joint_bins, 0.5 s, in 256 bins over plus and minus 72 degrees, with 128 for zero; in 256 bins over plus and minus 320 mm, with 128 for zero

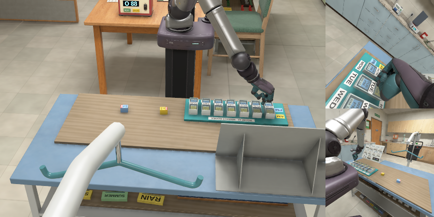R joints -20 56 21 88 41 23 -97, 452 403 78, 0 1 -100, 0 100 1, 0, tips 21 44 80, 17 49 125, 6 44 75, -10 40 66, -22 38 60. Torso joints 721. Base. Camera 1992 137 1037, -83 -10 -55, -11 99 0

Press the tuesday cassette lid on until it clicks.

132 135 131 128 128 124 122 0 128 128 128 128 128 128 128 128 128 128 128 128 128 128 128 128 128 128 128
